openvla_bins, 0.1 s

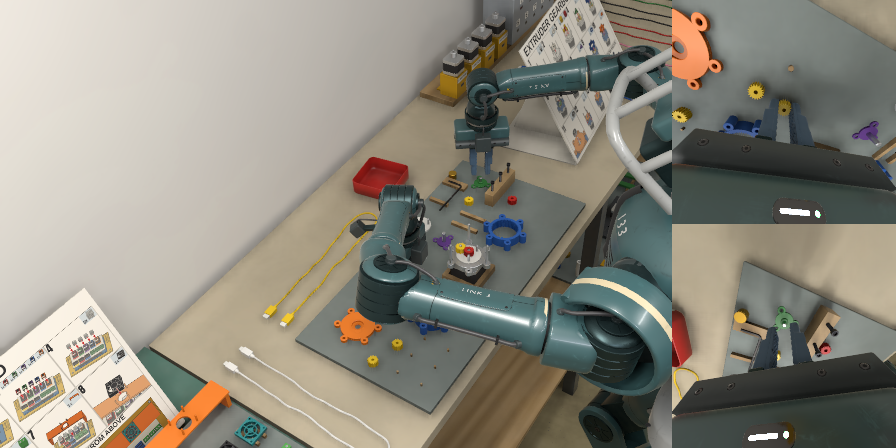R 315 -122 1769, 10 73 67, 99 -6 -9, 18. L 135 113 1581, 11 73 68, 46 -64 61, 16. Base. Camera 1193, -10 -73 -68

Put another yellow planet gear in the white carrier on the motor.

128 128 128 128 128 128 42 127 119 120 128 128 128 1 128 128 128
